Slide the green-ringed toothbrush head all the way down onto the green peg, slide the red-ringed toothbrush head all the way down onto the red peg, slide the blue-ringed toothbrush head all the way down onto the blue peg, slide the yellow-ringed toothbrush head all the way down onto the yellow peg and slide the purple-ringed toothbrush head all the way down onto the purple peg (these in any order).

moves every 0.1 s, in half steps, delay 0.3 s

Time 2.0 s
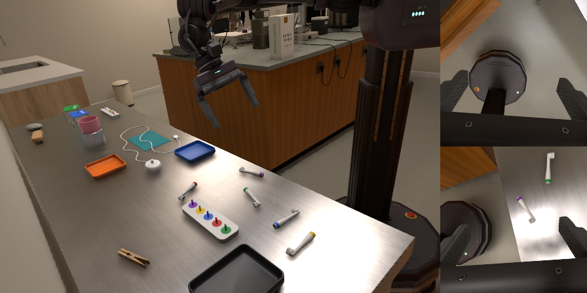C526 R506568420539586467416519449110e522495505 L615534381500600500401500511110e678463424

R522522477490476505500
R520514480492480503500
R514508483493486502500
R511504491495492503500
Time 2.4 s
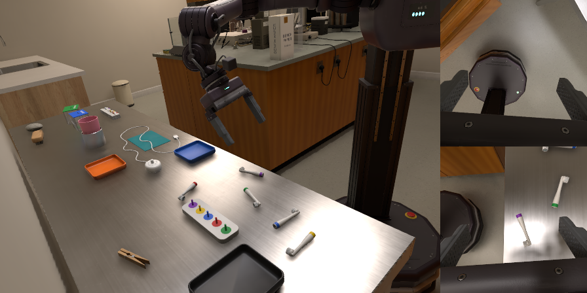C526 R511576412545583468430511429110e521502498 L615534381500600500401500511110e678463424

R507502498497496503500
hold
R503496503
hold
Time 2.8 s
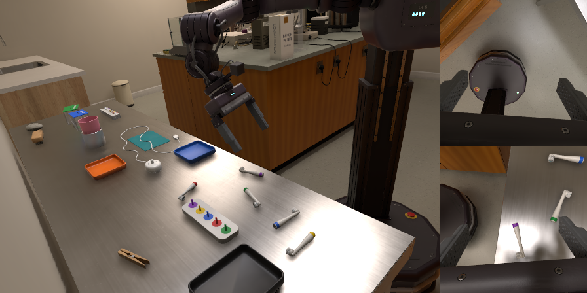C526 R513578409546583469437506423110e520505494 L615534381500600500401500511110e678463424

hold
hold
hold
R506496505
hold
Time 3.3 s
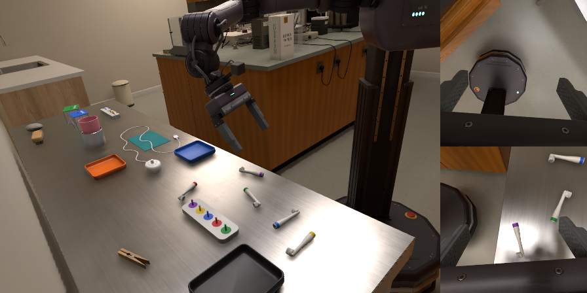C526 R513578409546583469437506422110e520505494 L615534381500600500401500511110e678463424

hold
hold
R505512504499496502460
R506530502499490504460
R507550504498480512460
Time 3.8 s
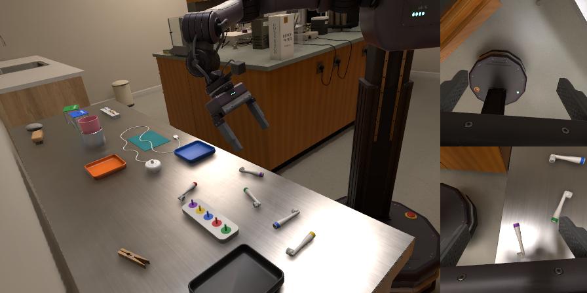C526 R514577409546583469437506422110e520505494 L615534381500600500401500511110e678463424

R507560504498472514460
R506548502499480510460
R504528501499492504460
R502510504499498502461
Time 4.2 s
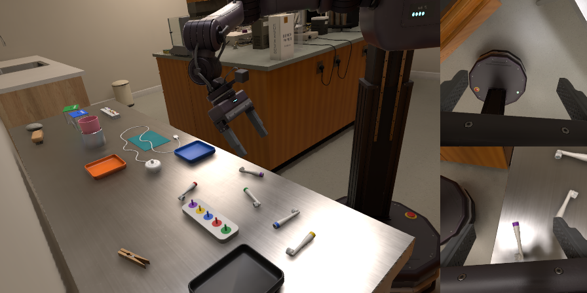C526 R514584409545585472444503417089e520507492 L615534381500600500401500511110e678463424

R503500505
hold
hold
hold
